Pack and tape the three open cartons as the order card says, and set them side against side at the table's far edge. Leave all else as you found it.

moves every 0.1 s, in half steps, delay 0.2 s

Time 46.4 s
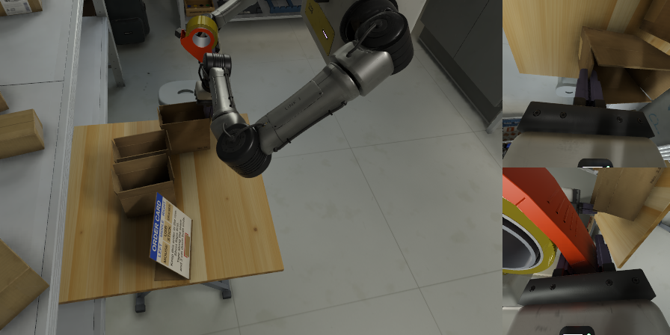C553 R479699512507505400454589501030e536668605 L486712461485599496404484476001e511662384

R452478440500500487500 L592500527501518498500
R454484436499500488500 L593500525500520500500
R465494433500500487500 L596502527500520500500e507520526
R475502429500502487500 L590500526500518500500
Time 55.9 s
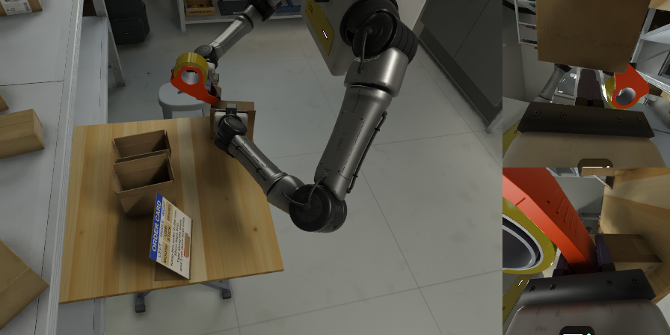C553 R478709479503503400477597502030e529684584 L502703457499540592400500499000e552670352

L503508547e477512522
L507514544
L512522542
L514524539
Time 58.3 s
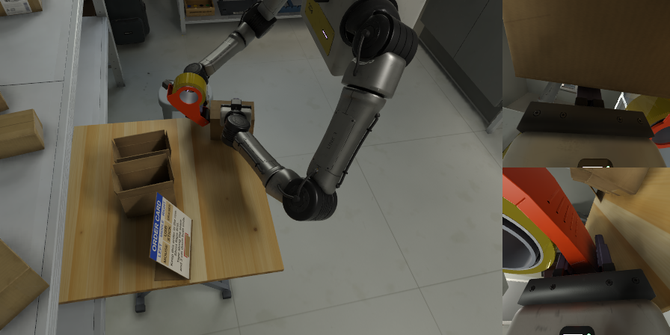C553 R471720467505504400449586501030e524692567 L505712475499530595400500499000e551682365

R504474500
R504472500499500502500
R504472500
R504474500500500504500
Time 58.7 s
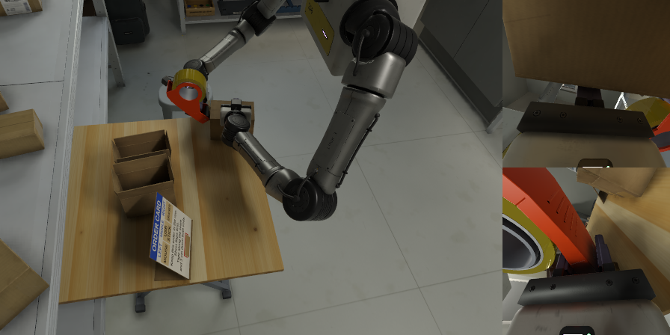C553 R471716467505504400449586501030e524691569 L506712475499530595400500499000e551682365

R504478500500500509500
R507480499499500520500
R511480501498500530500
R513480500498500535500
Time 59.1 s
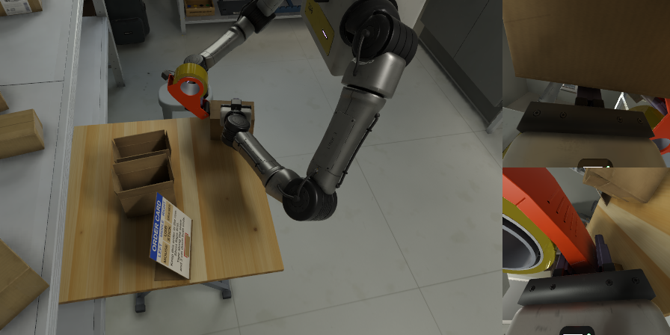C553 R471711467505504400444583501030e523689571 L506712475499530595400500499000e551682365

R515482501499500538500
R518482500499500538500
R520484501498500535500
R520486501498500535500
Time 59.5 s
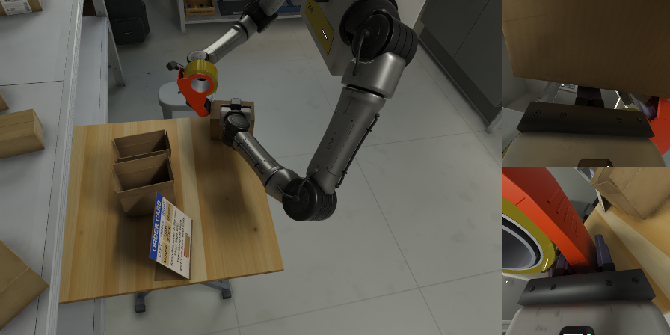C553 R473707467504504400426567500030e526690573 L505712475499530595400500499000e551682365

R521488499498500535500
R522490500498500535500
R522492500499500533500
R527494500499500524500
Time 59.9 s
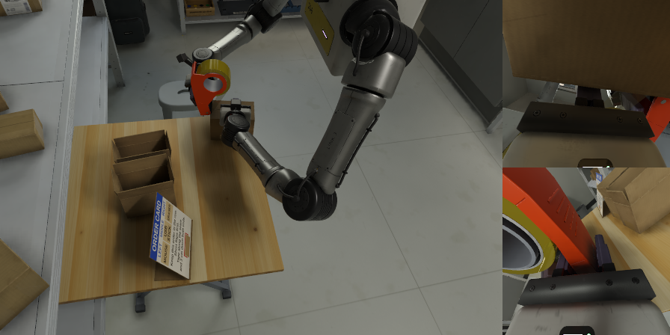C553 R477704467502504400409541499030e530691574 L505712475499530595400500499000e551682365

R529498501498500513500 L504506497
R520500501 L508496497498498499500
R509500500500500500500 L519486498498494499500
R501502498500500500500 L547486501e512486477
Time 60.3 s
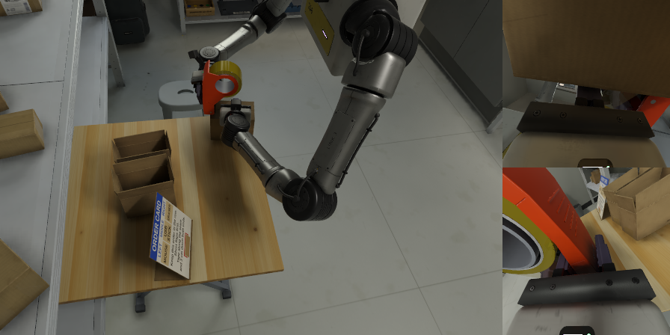C553 R482702467502504400403526499030e534691575 L505712475499530595400500499000e551681365

L572496500
L558510500
R503500499 L529520501
R512500499 L508514502
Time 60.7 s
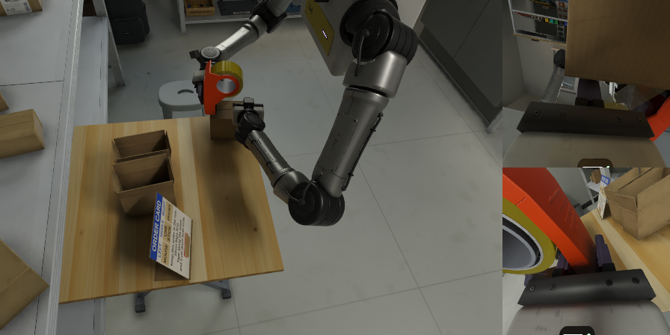C553 R483703467502504400403526499030e535691575 L516710475497531595400500496000e554679361

R524502501
R542502501
R551502501
R548502502
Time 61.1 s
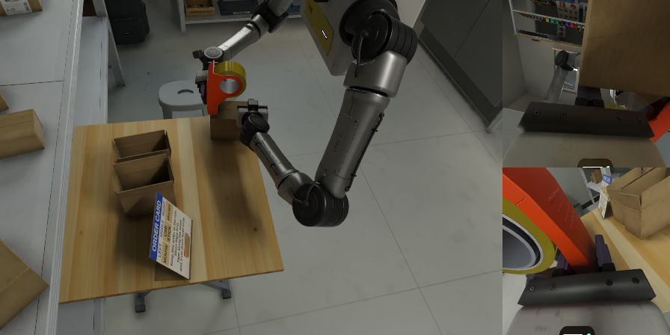C553 R485702467502504400403525499030e536691576 L518712475496530595400500496000e557680361

R536502500 L500504496
R520502501 L501494476
L504480453
R503502499 L503476432
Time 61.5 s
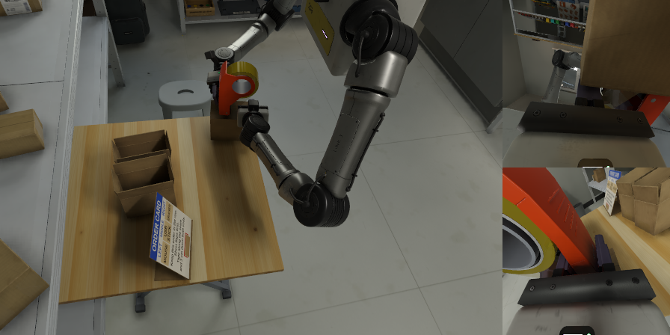C553 R495702468502504400403525499030e542691579 L518712475497530595400500496000e557680361

R503502499500500500500 L492482422
R504500500499500511500 L460488437
R509498500500500522500 L424494459e477490497
R511498501498500530500 L400496481e449502517
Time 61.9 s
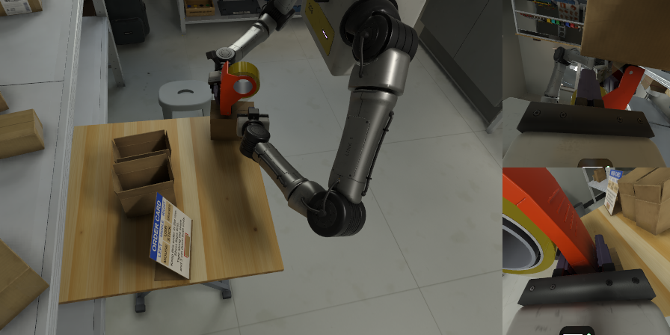C553 R495702468502504400403525499030e542691580 L518708462497531595400500496000e563674352

R511498501498500535500 L393498495e440508530
R513498500499500538500 L402502511e438512538
R515498501497500537500 L420504525
R513500500498500530500 L452508550
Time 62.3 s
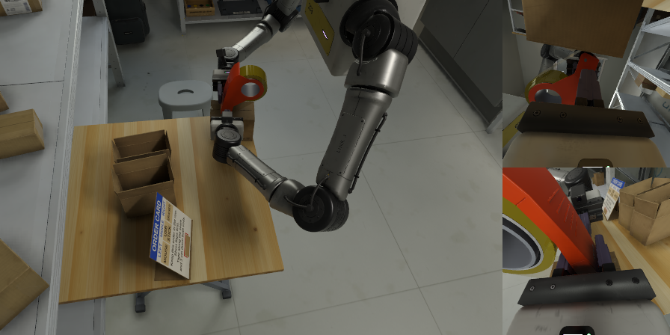C553 R498702468501504400400504499030e546692579 L499707456497531595400500497000e555674354

R511500501500500522500 L480512571
R506500501498500513500 L497516572
L500518558
L500520531
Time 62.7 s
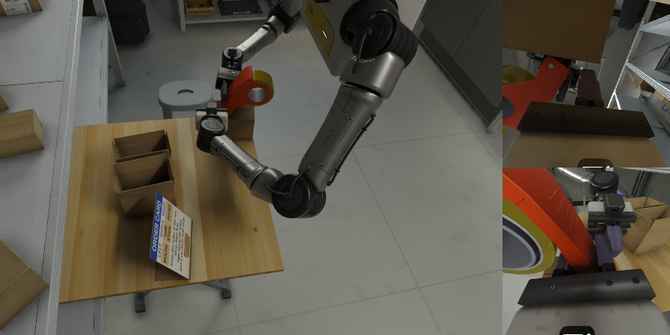C553 R501702468500503400402479499030e550692579 L487709468497531595400500497000e544678364

R500500500501500498500 L500518509
Le497498501
hold
R500500500
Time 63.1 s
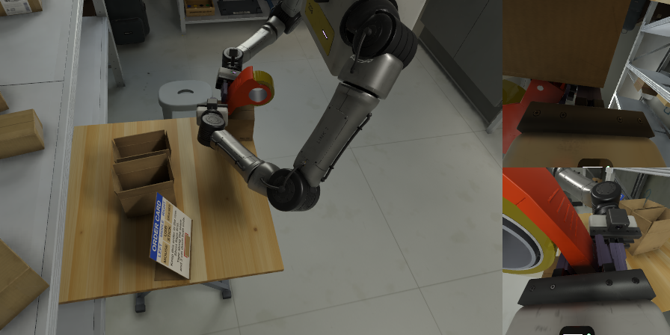C553 R501702468500503400402478499030e551693578 L487712474497530595400500496000e542681371

hold
R503500499
R513502500
R530502502499500502500
R549502500499500506500
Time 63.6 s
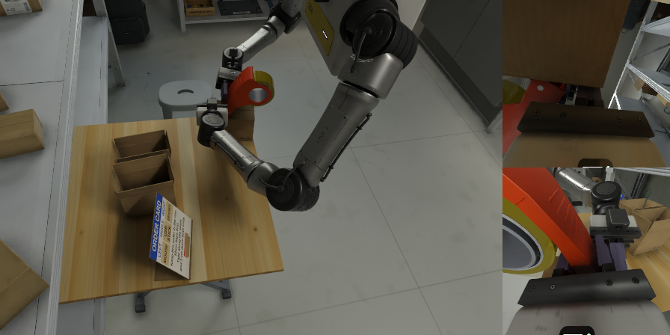C553 R501702468500503400402478499030e551692579 L487712474497530595400500496000e541680370

R562504502500500509500
R566504502498500513500
R564504501499500515500
R557504502499500515500
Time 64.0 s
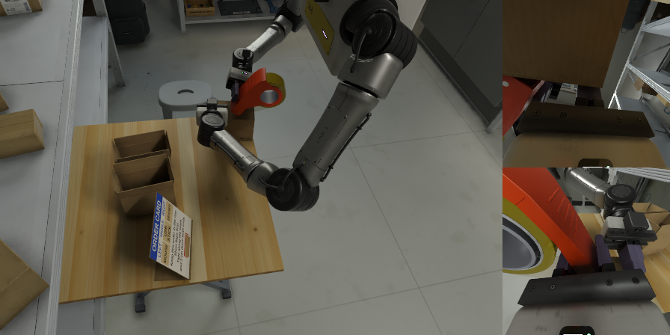C553 R511702468500503400404471500030e557692580 L487712474497530595400500496000e541680370

R549504500499500515500
R540504500499500515500
R533504501498500517500
R527506500499500524500
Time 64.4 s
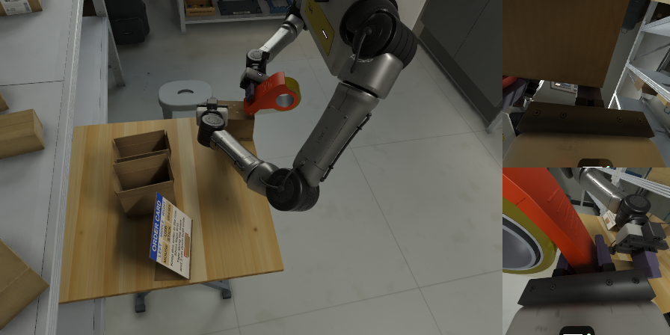C553 R521702469499502400408460500030e567690582 L487712474497530595400500496000e541680370

R522508500498500530500
R522510500499500533500
R521512499499500533500
R518514500498500535500
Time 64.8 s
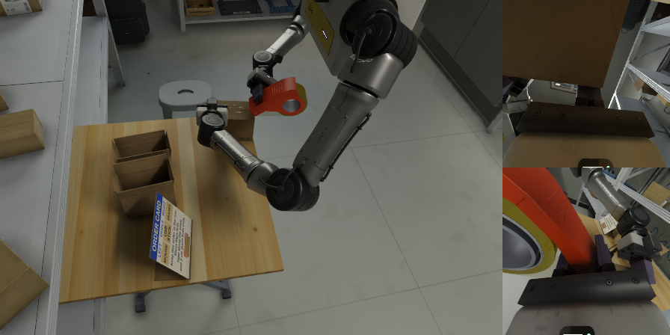C553 R527703469498501400420440501030e574689581 L487712474497530595400500496000e541680370

R515516501498500535500
R513516500498500535500
R512518499498500535500
R509516500500500536500
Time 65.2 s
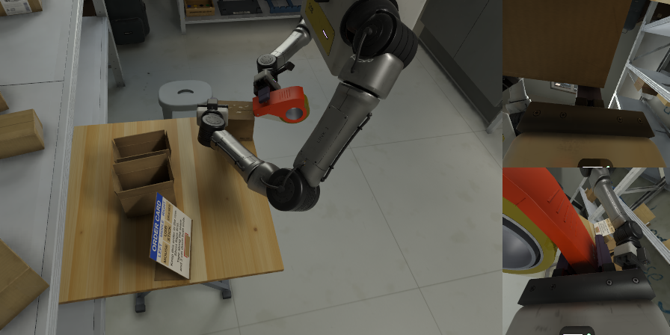C553 R532706469498500400439421501030e581689579 L487712474497530595400500496000e541680370

R506518501499500533500
R503520499498500521500
R498522499
R496528500
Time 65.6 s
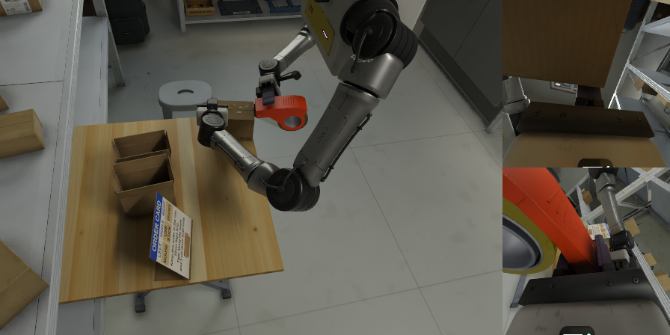C553 R534710469499498400461408502030e586689575 L487712474497530595400500496000e541680370

R496534500
R498534499
R498532499501500498500
R503520499
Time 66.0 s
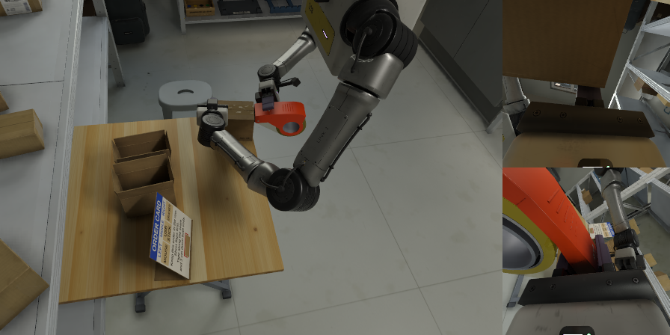C553 R534716469499498400462407502030e587690572 L487712474497530595400500496000e541680370

R506508501500500496500
R506502501
hold
hold
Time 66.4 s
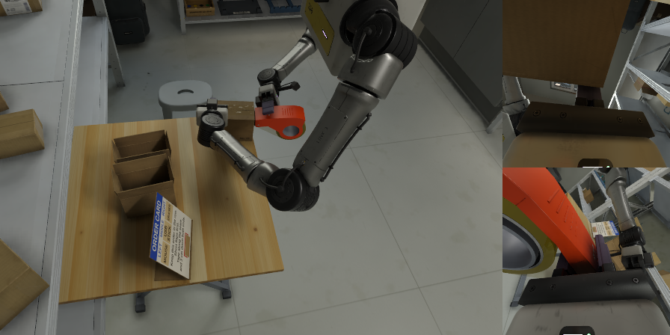C553 R535720469499498400461408502030e588691571 L487712474497530595400500496000e541680370

hold
R513490527501500494500 L508490493
R524480555501500489500 L513476488494500499540
R524474568500500487500 L515478492473500500540
R509472565499500484500 L514490494452502498540
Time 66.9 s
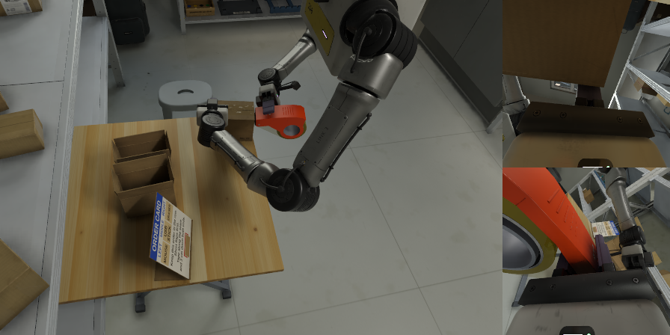C553 R536719471499499400460409502030e589690573 L487711473497531595400500496000e542680369

R490470555500500482500 L510492489443502498540
R476472546500500478500 L513494488438500498540
R473474540501500476500 L520498492437498497540
R470476536501500476500 L525498495435496496540
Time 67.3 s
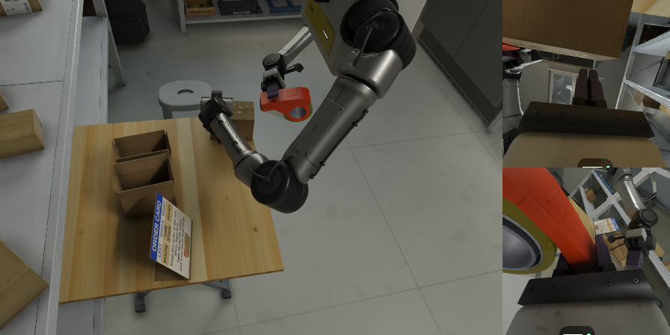C553 R538714485499500400449414501030e591681585 L491708471498557582400500497007e529665363

R465476529499500475500 L528498498434494493540
R458478526499500475500 L529496497435488492540
R458480521499500475500 L532496498440478490540
R463482519499500475500e459488528 L535496502446466491540
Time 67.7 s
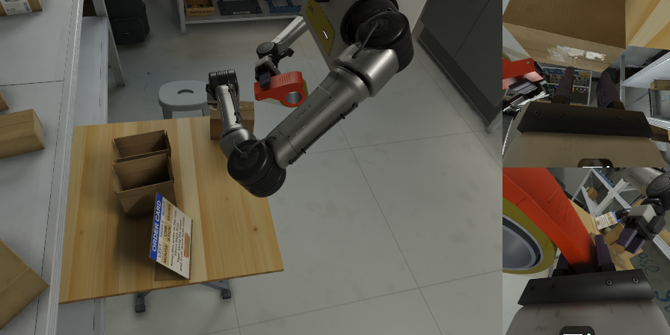C553 R532708493499500400435424501030e585677592 L496707470498589546400501494043e516657370

R466484519499500475500e460488527 L538498506459454493532
R466484519501500476500e467490521 L533498506471444496500
R465486516499500475500e469492518 L529500506482438500500
R469486513499500475500e469492516 L526502506491434504500
